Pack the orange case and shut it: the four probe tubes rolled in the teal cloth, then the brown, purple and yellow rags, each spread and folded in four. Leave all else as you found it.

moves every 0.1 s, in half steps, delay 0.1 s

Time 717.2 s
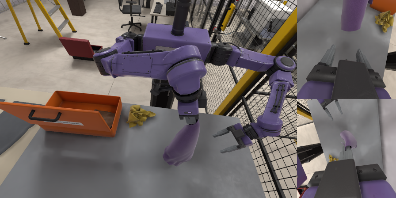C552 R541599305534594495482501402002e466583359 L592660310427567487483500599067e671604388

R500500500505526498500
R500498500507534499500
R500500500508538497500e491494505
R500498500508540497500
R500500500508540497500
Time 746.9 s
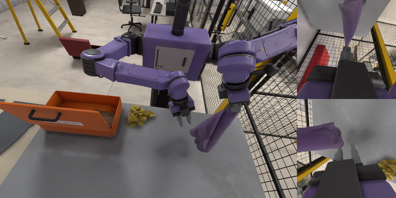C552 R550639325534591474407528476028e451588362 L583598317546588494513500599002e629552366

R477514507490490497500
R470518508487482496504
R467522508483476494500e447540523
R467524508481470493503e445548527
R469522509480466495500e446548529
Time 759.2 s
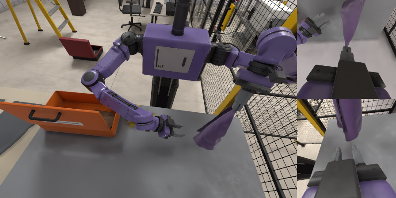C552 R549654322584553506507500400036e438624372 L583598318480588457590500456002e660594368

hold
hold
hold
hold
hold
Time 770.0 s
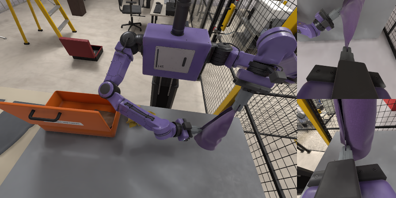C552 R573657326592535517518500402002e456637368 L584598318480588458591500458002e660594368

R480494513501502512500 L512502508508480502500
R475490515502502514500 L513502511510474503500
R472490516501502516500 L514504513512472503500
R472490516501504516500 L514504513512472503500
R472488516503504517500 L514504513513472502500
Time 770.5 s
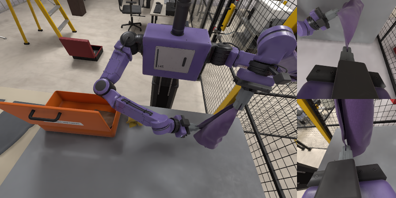C552 R569655328589543515516503401002e451631367 L586599319485591461596504472002e660592369

R472488516503502517500 L514504513513472502500
R472488516503502517500e478468500 L512504512513472502500
R474488516503502517500 L512506512512470503500
R474486516503502517500 L512508512512470503500
R474484516503502517500 L514508513512470503500
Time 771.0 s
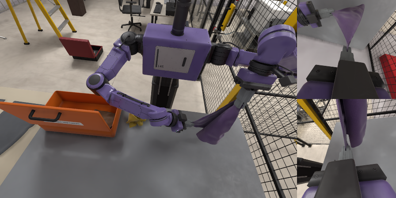C552 R562652332583555514512507401002e444622367 L589600323492594467600508497002e661589370

R474484516501502516500 L514508513512472503500
R474484516501502516500 L514508513513472502500
R474484516503502517500 L512510512513470502500
R475484515503504517500 L511510514514470503500
R475482515503504517500 L511512514513470504500e501500503
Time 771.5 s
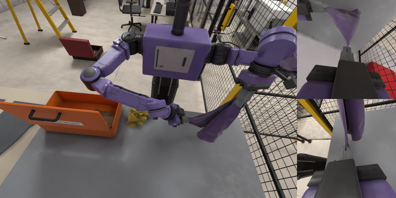C552 R556649336575565513509509401002e440613367 L592602325496597475597509521002e661587372

R477482515503504517500 L511512514512470503500
R477480515503502517500 L509512513512470503500
R477480515503502517500e492468503 L509512513513470502500
R477480515503502517500e496468500 L508512515513470502500
R477480515503502517500e494468504 L508514515512470503500
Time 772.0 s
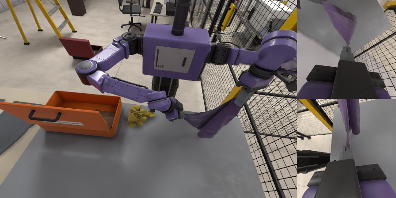C552 R552645339567573512505512401002e438606368 L594605328498599483590509542002e662587373

R478480514503502517500 L508514515512470503500
R480478515503504517500 L508514515513470504500
R480478515503504517500 L508516515514470503500
R480476515503504517500 L506516516514470503500
R480476515502502519500 L506516516512470503500
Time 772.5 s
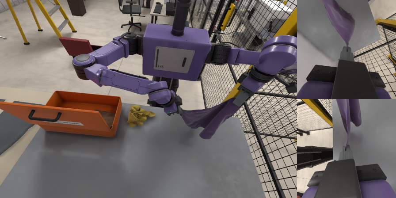C552 R546640342557581512501515401002e438596369 L596608332499600494576505565002e663587375

R481476515502502519500 L504516515512470503500
R481476515502502519500 L506518516512470503500
R481476515503504517500 L506518516514470503500
R481474515503504517500 L503518517514468503500
R484474514503504517500e511470501 L501518516513468504500
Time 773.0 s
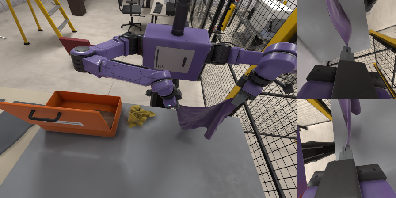C552 R542635345546588512497516401002e439589369 L597612335497600502561500579002e664587377

R484474514502502519500 L500518518512468503500
R487474514502502519500 L501520516512470503500
R487472514502504519500 L500520518514468503500
R487472514503504517500 L500520518514468503500
R486472515503504517500 L498520519513468504500
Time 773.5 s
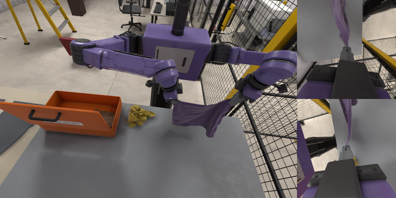C552 R539629349534593513492516402002e441581370 L598616339493599511539493592002e666589379

R487472514503502517500 L498520519513470504500
R489474513503502517500 L497518516512474503500
R491480509502502514500 L498516513510478503500
R495486506502502510500 L498510508506484501500
R496492505502502505500 L499508506504488502500
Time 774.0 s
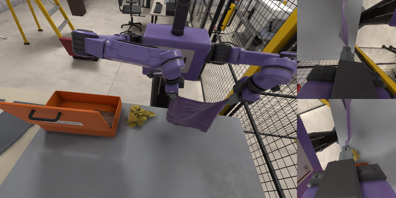C552 R536623352522597514488517402002e445572371 L597621343487597518518484597002e668591382

L499504502502494501500
hold
hold
hold
hold
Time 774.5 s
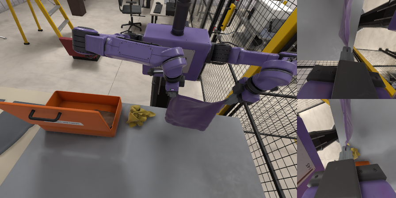C552 R536622352520597515486518403002e445571372 L597622343485597519514483598002e668592383

hold
hold
hold
hold
hold
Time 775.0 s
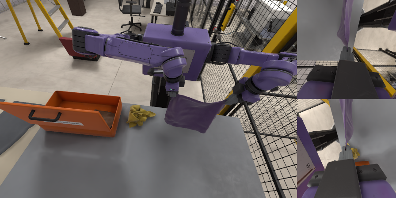C552 R536622352520597515487518402002e445571372 L597622343485597519514483598002e668592383

hold
hold
hold
hold
hold
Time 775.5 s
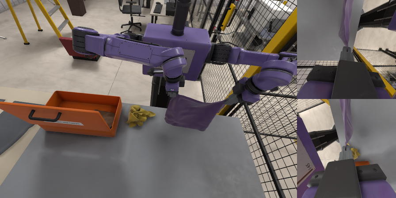C552 R536622352520597515487518402002e445571372 L597622343485597519514483598002e668592383

hold
hold
hold
hold
hold
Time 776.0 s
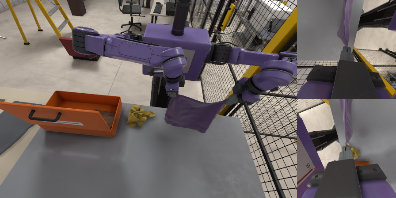C552 R536622352520597515486518402002e445571372 L597622343485597519514483598002e668592383

B497500500
B486500500
B471500500
L501496512 B459500500
B455500500
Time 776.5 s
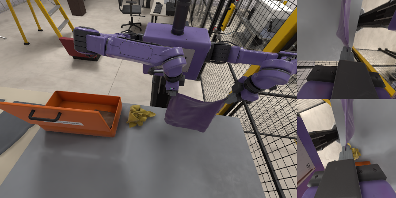C552 R537623358520597516487519403002e447571382 L598622350485597520514482597002e670592394

B459500500
B471500500
R498504486 B487500500
hold
hold
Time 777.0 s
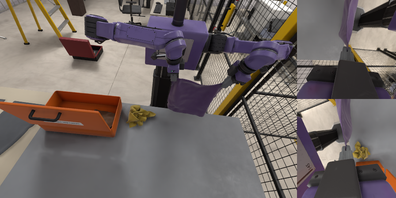C552 R539621377520597514487517402002e449571395 L601621369485597518514484598002e672592407

hold
hold
hold
hold
hold
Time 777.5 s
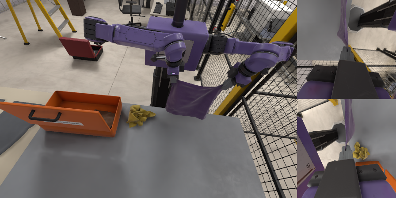C552 R539622376520597514487517402002e449571395 L601621367485597519514483598002e672592406

hold
hold
hold
hold
R501500507 L502500505
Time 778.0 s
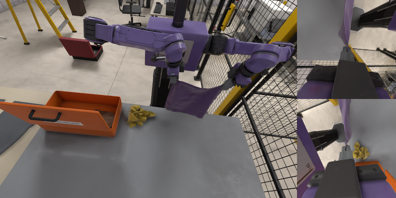C552 R539622375520597515487518402002e449571395 L600622367485597519514483598002e671592406

R500500509503500499500 L502500510503500499500
R502502519507500499500 L504502520507500499500
R503504530510500498500 L505504531510500498500
R505508545514500498500 L505506545514500498500
R507510554516500499500 L508510553517500497500
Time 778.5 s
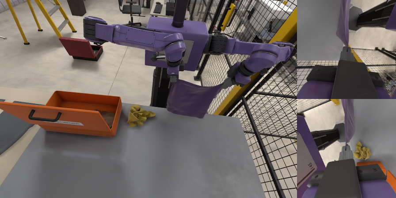C552 R539622379521596519487522403002e448571395 L601622371486596523514479597002e672593408

R506514556519500498500e495512496 L509514555519500498500
R507516554519500498500e496516494 L510518554519500498500
R508522553517500497500e495518493 L508522553517500497500
R506526552514500498500e496516494 L507526550514500498500
R507532550512500499500e496516494 L507532550512500497500
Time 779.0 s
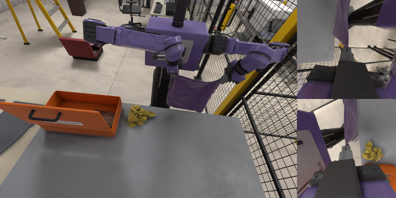C552 R541626390522593530487533407002e447573394 L603626382487593534513467594002e674596412

R506536547510500498500e499518493 L506536547510500498500
R505542536509500500500e498522490 L504542538510500498500
R502546523507500499500 L502546523
R501552512 L502552510504500500500
R501558503 L501556503
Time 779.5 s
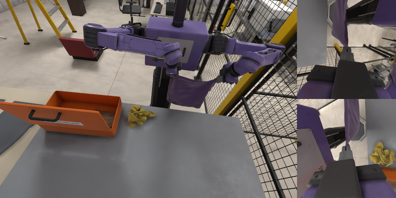C552 R542634400522590537488540409002e447577392 L604634391488590542512460591002e676601418

R500556500 L500556500
R498548499 L500548500
R498536490e499522493 L500536491
R497526479497502501500e496522494 L497526479497500501500
R494518462e500516496 L494518462496500500500
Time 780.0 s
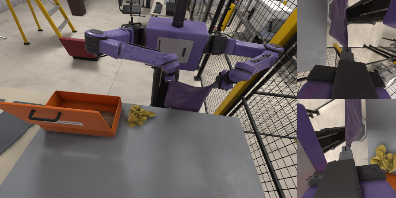C552 R542646400523590538488541410002e448583390 L604646391488590542513459590002e676603419

R491514449497500501500e502508496 L492514447
R490512437496500500500e502510496 L490512437
R490512433e503512495 L490510433497500501500
R492512434e505512494 L490512433496500500500
R490514437497500501500e508512493 L490514437
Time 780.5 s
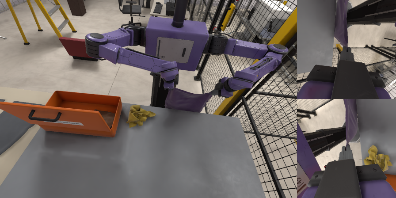C552 R540650387523591535487539409002e448587389 L602649378488591541513461591002e673598408

R492516443496500500500e508512493 L492516443495500502500
R493518446496500500500e508512493 L493516446495500502500
R494518448495500502500e508512493 L492518447493500501500
R492520447493500501500 L492520447
R492522447 L492522447495500502500
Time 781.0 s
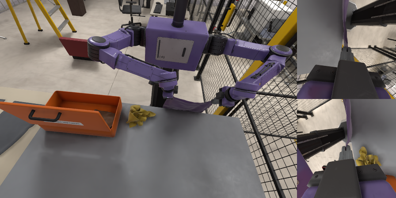C552 R539653374522592533487536408002e450589387 L601653365488592538513464592002e669596399

R491524449496500500500 L493524450495498502500
R493524450496500500500 L493524450493498501500
R493524450493502501500 L495524451
R495526451 L492526452496500500500
R494528453495500502500e511522492 L492528452495500502500
